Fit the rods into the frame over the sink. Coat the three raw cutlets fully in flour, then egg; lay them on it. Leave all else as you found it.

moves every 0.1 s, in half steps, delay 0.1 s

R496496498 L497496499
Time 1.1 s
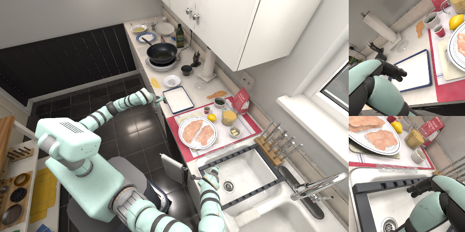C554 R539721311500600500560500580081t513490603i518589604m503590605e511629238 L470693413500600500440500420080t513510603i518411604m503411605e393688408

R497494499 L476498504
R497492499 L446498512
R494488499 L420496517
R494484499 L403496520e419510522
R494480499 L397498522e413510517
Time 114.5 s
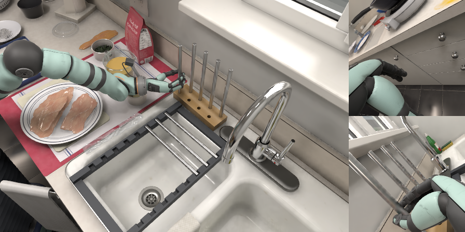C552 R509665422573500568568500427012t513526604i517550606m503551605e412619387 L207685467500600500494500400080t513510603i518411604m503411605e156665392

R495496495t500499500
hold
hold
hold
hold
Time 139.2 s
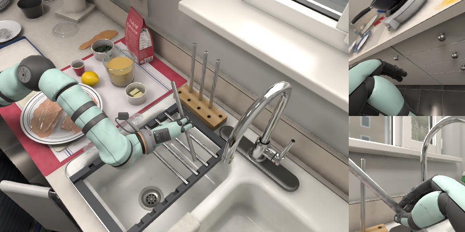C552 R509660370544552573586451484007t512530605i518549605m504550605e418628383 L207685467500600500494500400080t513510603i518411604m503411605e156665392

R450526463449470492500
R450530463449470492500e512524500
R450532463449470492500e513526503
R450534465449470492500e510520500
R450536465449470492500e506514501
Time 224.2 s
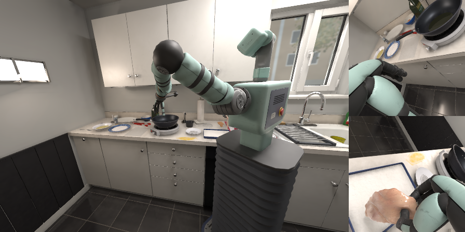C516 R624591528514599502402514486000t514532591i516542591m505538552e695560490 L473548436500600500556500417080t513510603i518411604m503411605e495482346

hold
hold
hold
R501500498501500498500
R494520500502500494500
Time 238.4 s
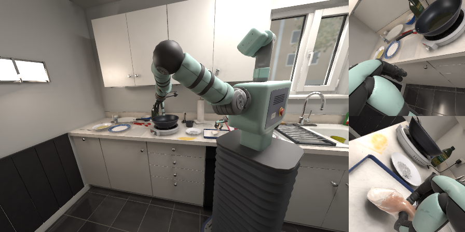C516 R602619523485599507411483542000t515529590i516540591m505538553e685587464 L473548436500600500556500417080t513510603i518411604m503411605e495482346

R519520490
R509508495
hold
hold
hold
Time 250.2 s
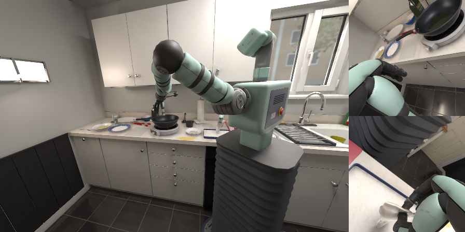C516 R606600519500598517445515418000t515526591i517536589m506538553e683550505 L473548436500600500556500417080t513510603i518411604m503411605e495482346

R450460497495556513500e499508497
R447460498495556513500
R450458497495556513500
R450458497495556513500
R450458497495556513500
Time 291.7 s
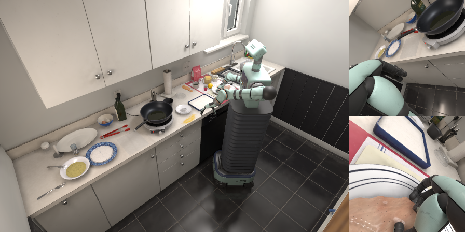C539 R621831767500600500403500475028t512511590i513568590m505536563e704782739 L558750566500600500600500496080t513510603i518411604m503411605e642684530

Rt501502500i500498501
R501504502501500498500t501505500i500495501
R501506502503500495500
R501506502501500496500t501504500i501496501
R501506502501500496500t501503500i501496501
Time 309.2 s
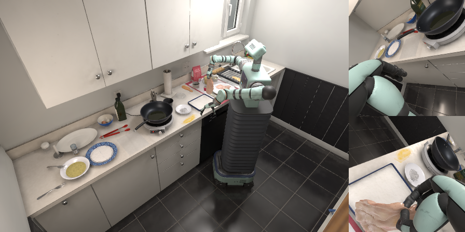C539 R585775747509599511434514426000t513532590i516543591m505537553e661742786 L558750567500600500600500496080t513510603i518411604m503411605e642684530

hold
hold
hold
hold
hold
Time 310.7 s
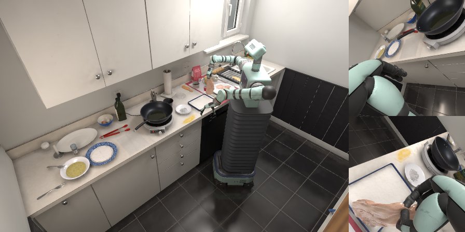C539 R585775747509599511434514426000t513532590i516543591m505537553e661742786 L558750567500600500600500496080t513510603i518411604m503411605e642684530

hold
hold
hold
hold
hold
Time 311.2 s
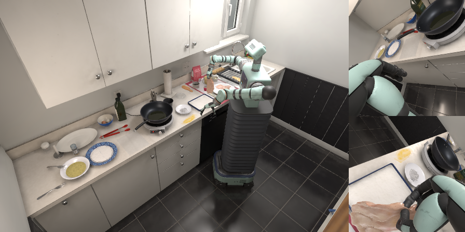C539 R585775747509599511434514426000t513532590i516543591m505537553e661742786 L557750567500600500600500496080t513510603i518411604m503411605e642684530

hold
hold
hold
hold
hold
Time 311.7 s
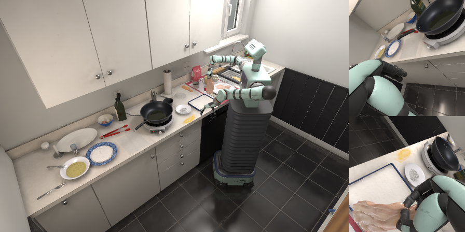C539 R585775747509599511434514426000t513532590i516543591m505537553e661742786 L557750567500600500600500496080t513510603i518411604m503411605e642684530

hold
hold
hold
hold
R497520497503500497500
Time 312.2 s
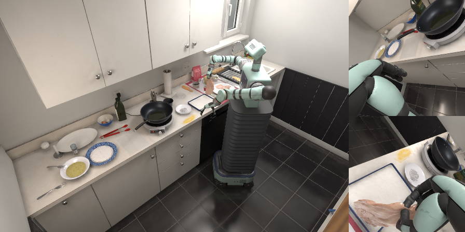C539 R585775747509599511434514426000t513532590i516543591m505537553e661742786 L558750567500600500600500496080t513510603i518411604m503411605e642684530

R489544491506498492500
R479550477508498492500
R467548463507500494500e446536486
R461544455505500497500
R460542451504500499500
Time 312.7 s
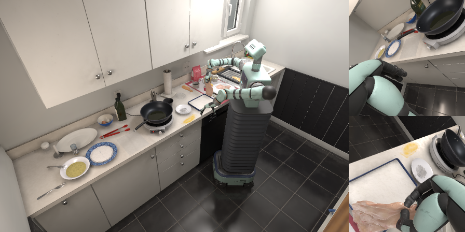C539 R580786743515598516436521426000t513532590i516543591m505537553e652747785 L558750567500600500600500496080t513510603i518411604m503411605e642684530

R460542451504500499500
R462544450504500499500
R462546452502500499500
R463548454
R465552456e465550454
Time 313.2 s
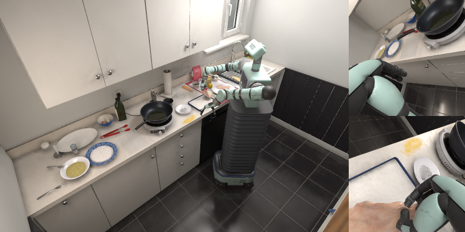C539 R568800729517597519437526427000t513532590i516543591m505537553e636759776 L557750567500600500600500496080t513510603i518411604m503411605e642684531

R468554457e470550452
R468554459e472542452
R466554459e472538452
R466554459500502500500e474534449
R469554461
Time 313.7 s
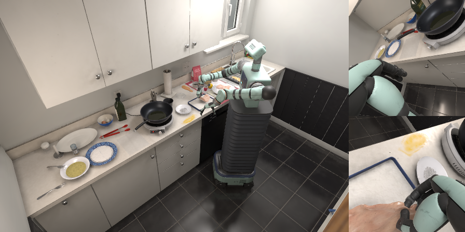C539 R558816717517597519437526427000t513532590i516543591m505537553e626771763 L557750567500600500600500496080t513510603i518411604m503411605e642684530

R475542467
R482532478
R491516488
R498504494
R502500499
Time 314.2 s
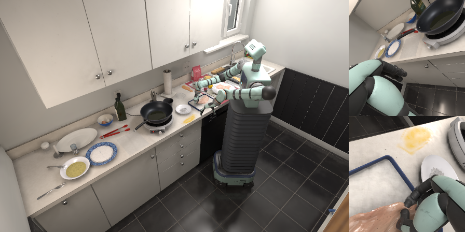C539 R551827709518596520436527427000t513532590i516543591m505537553e621776753 L557750566500600500600500496080t513510603i518411604m503411605e642684530

R502498501501500502500
hold
hold
hold
hold
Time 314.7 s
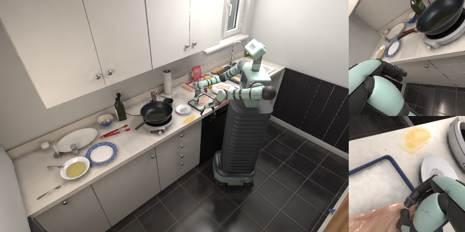C539 R551827709517597520436526428000t513532590i516543591m505537553e621777753 L557750567500600500600500496080t513510603i518411604m503411605e642684530

hold
R503498503
hold
hold
hold
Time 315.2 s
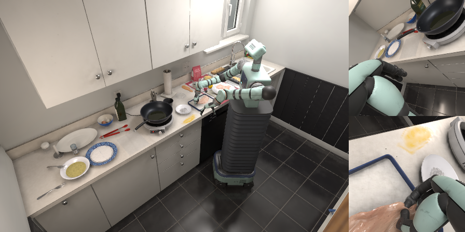C539 R551827710517597520436526428000t513532590i516543591m505537553e621777753 L557750567500600500600500496080t513510603i518411604m503411605e642684530

R499496498t503510495i502492495
R497496495t501498499i499505499m500500504
R496496493t499485501i497519501m500499505
R496496493t498480501i497522501m500499508
R496496493t499482501i497522501
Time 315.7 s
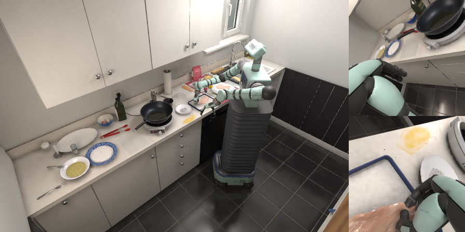C539 R550827709517597520436526428001t513528591i516548590m505537556e620777752 L557750567500600500600500496080t513510603i518411604m503411605e642684530

R496496493i499511499m500500504
R492490492t500496499i499505500
R488482487t501499499
R490470486t500500499m500500501
R494458491498500501500t501500500i500499500
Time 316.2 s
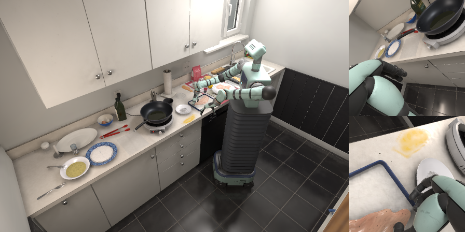C539 R548825706517596520436526428029t512511591i513568592m505536562e617776750 L557750567500600500600500496080t513510603i518411604m503411605e642684530

R507442511495504503500
R521432532492510508500
R534442551489514511500
R544456565487518514500e574498559
R548462570486520516500e585498556
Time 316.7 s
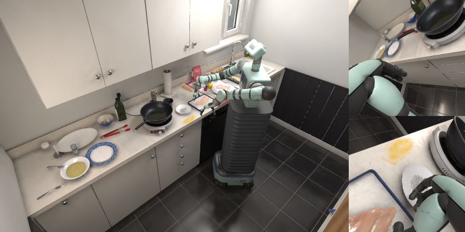C539 R550811710512598513430518431028t513511591i513567592m505536563e622772759 L557750566500600500600500496080t513510603i518411604m503411605e642684530

R545464568485520514500e586492551
R538468556489516511500e574492538
R528476542492512508500
R517486524495508505500
R509494510
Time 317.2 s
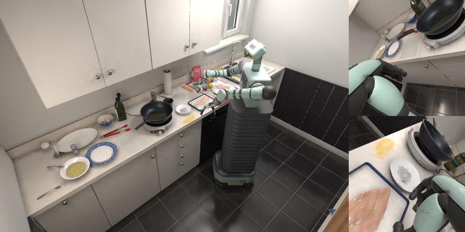C539 R561802726501600501419501442028t513511591i513567592m505536563e643770771 L558750567500600500600500496080t513510603i518411604m503411605e642684530

R503496503
hold
hold
hold
R494520485500484500500
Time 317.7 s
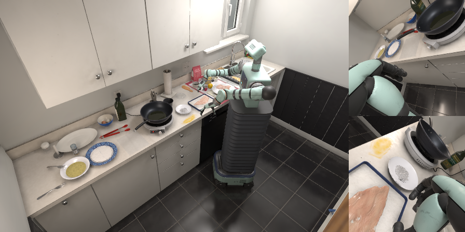C539 R561802727500600500418500443028t513511591i513567592m505536563e645770772 L557750567500600500600500496080t513510603i518411604m503411605e642684530

R485544469501468498500
R479558460503458497500
R475566455504452499500
R475568453504450499500e447526450
R478564456503452497500e446522446
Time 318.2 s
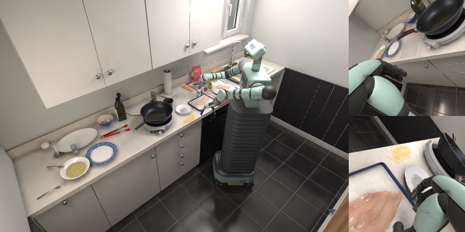C539 R557815719502600502439503421028t513511591i513567592m505536563e636774765 L557750567500600500600500496080t513510603i518411604m503411605e642684530

R484552465503462497500
R491540475502474499500
R496530486501486502500
R501522496501494502500
R502520499
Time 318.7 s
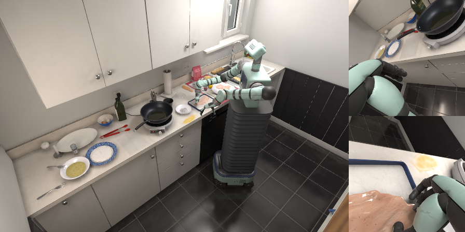C539 R552829711502600505466505406028t513511591i513567592m505536563e625778754 L557750566500600500600500496080t513510603i518411604m503411605e642684530

R502518501
R502510501
R502506501
hold
Rt500499500i500501500
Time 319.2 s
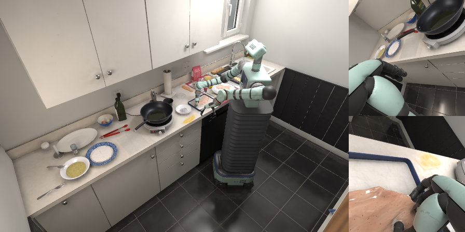C539 R552832710502600506467506406028t513511591i513567591m505536563e625779752 L558750566500600500600500496080t513510603i518411604m503411605e642684530

Rt500502500i500497500
R503504503501500498500t500505500i500495500
R502504506503500497500
R502504506504500499500i501495500
R503504505504500499500t501504500i501496501
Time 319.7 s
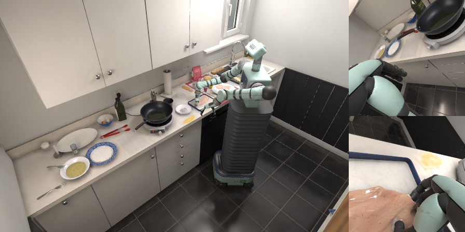C539 R552832711503600507467508406024t513513590i514563591m505536563e624779752 L558750566500600500600500496080t513510603i518411604m503411605e642684530

R503504505504500499500i500496501
R503504505504500499500t500498500i500496501
R503504505506500498500i500496501
R503504505508500498500i501496501
R504504507505500497500i501496501
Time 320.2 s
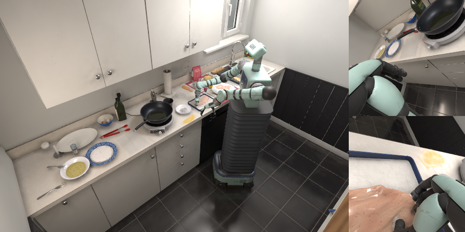C539 R552832711504599512468512406021t513514590i514558591m505536563e624778753 L558750566500600500600500496080t513510603i518411604m503411605e642684530

Ri501496500
R505504509502500499500i500496500
Ri500496501
R505502509i500496501
R505502509i500496501
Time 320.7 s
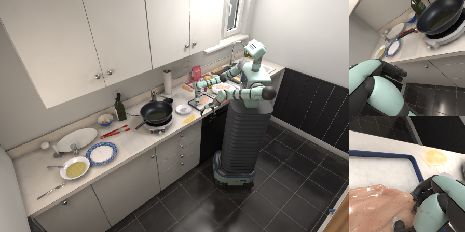C539 R552832712505599514468515406019t513513590i515553591m505536563e623778753 L557750566500600500600500496080t513510603i518411604m503411605e642684530

Ri501495500
R504502507
Ri501495500
R504500507i500495500
hold
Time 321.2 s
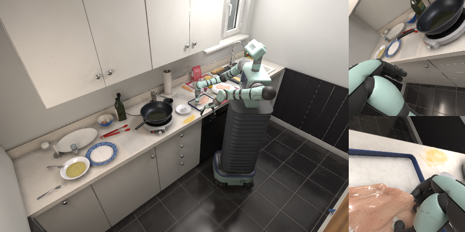C539 R553832712505599514468515406017t513513590i516548591m505536562e623778753 L557750566500600500600500496080t513510603i518411604m503411605e642684530

Ri500495500
Ri501495499
Ri501495499
Ri501495498
hold
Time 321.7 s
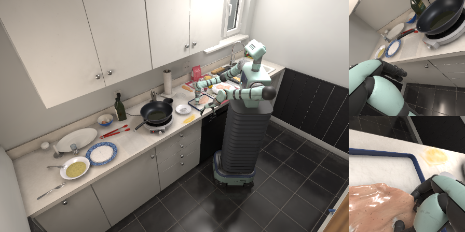C539 R553832713505599515468516406014t513513590i516543592m505536562e623778753 L557750566500600500600500496080t513510603i518411604m503411605e642684530

Rt500504500i501496498m500500499
Rt500509499i501492495m500500497
Rt501513497i502489492
Rt501513497i502489492m500500497
Rt501512496i502491493m500500497
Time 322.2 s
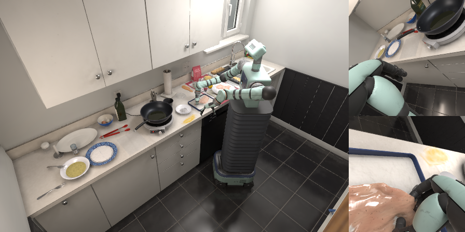C539 R553832713505599515468516407005t514519590i517538589m505536560e623778753 L557750566500600500600500496080t513510603i518411604m503411605e642684530

Rt501511496i502492495
Rt501510495m500500497
Rt501510495
R502498501t501510494m500500498
R502484501t501511494m500500498
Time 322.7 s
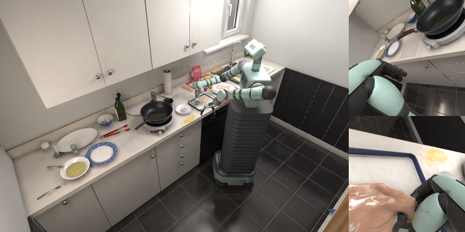C539 R553832713505599515468516407000t514525591i517536588m505536556e623778753 L558750567500600500600500496080t513510603i518411604m503411605e642684530

R502466501498504501500
R499450502496508501500m500501498
R495438503495514503500
R489424505491520505500
R486414504489524505500
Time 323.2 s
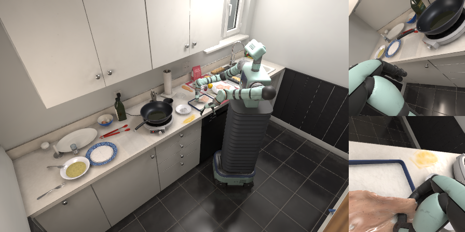C539 R552822714505599512462513408000t514525592i517536588m506537553e624775758 L557750567500600500600500496080t513510603i518411604m503411605e642684530

R484412502489526505500e501482520
R482412501489528507500
R479416498488530508500
R475420492488530508500
R472426487490530509500
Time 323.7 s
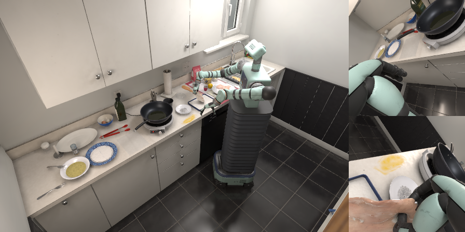C539 R546799713500600501439501421000t514525592i517536588m506538553e623769763 L557750567500600500600500496080t513510603i518411604m503411605e642684530

R468430482489530511500
R468432480489532511500e480496487
R468436480491532511500
R472448483492526510500
R480460487494520508500
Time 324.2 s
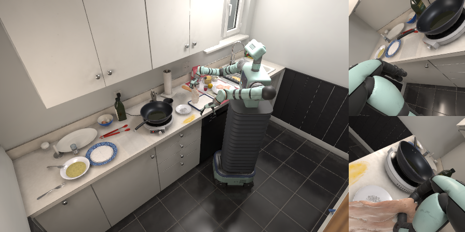C539 R537781708490599493419487443000t514525592i517536588m506538553e618765762 L557750567500600500600500496080t513510603i518411604m503411605e642684530

R490476492497512505500
R497488497499504502500
hold
hold
hold
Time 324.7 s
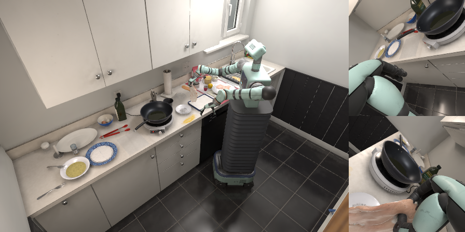C539 R533775706485598491414482451000t514525592i517536588m506538553e615765760 L557750567500600500600500496080t513510603i518411604m503411605e642684530

hold
hold
hold
hold
hold
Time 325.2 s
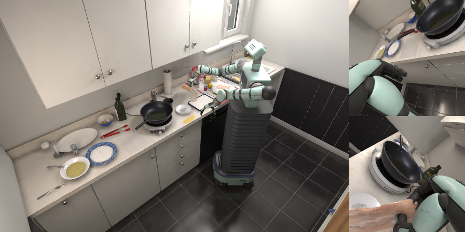C539 R533775706485598491414482451000t514525592i517536588m506538553e615765760 L557750567500600500600500496080t513510603i518411604m503411605e642684530

hold
hold
R505502503
R510522506
R518544512
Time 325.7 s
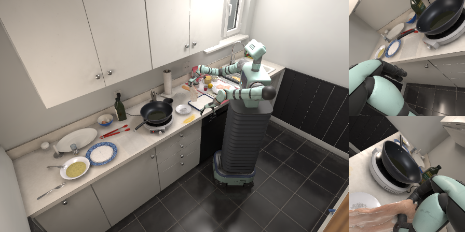C539 R533776706485598491414482451000t514525592i517536588m506538553e615765760 L557750567500600500600500496080t513510603i518411604m503411605e642684530

R535552522
R549552528
R558550532
R561550535e575526517
R561554535
